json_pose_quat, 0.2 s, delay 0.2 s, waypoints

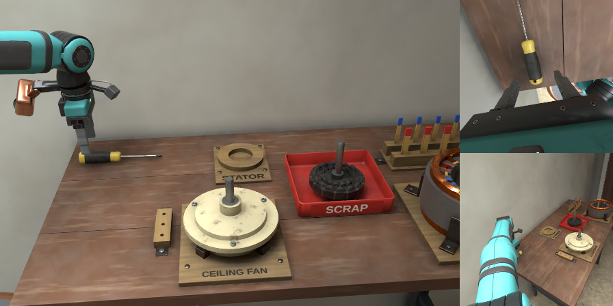R 210 431 65, 0 0 -100, 39 -92 0, 70. Camera 841 -394 639, -26 80 -53, 95 30 -3
{"arm": {"position": [0.210, 0.431, 0.065], "rotation": [0.001, 0.980, 0.201, 0.000], "gripper": 0.070}}

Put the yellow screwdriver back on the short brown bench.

{"arm": {"position": [0.196, 0.389, 0.162], "rotation": [-0.050, 0.978, 0.200, 0.030]}}
